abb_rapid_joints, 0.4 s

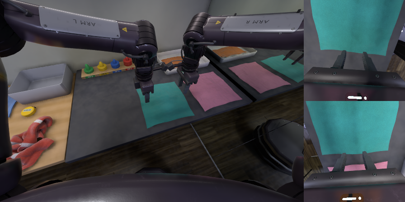R joints 121 27 -123 89 -72 27 42, 536 -159 79, 0 0 -100, 96 29 0, 44. L joints 122 12 -117 95 -68 29 98, 480 30 80, 0 1 -100, -96 -29 0, 44. Torso joints 609. Base. Head 0 52. Camera 131 -1 493, 61 0 -79, 0 -100 0
T_ROB_R: MoveAbsJ [121.0,26.7,-122.6,89.4,-72.5,27.3,42.2], vmax, fine, tool0;
T_ROB_R: g_MoveTo 44.2;
T_ROB_L: MoveAbsJ [122.2,12.5,-117.3,95.0,-67.9,29.3,97.7], vmax, fine, tool0;
T_ROB_L: g_MoveTo 44.5;
Set_torso [609.1];
Set_base [0.0,0.0,0.0];
Set_head [0.1,52.1];

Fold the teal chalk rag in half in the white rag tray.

T_ROB_R: MoveAbsJ [116.5,26.8,-123.2,89.2,-69.5,23.5,43.5], vmax, fine, tool0;
T_ROB_L: MoveAbsJ [117.7,11.9,-118.9,94.5,-65.5,25.0,97.7], vmax, fine, tool0;
Set_head [-0.1,52.0];
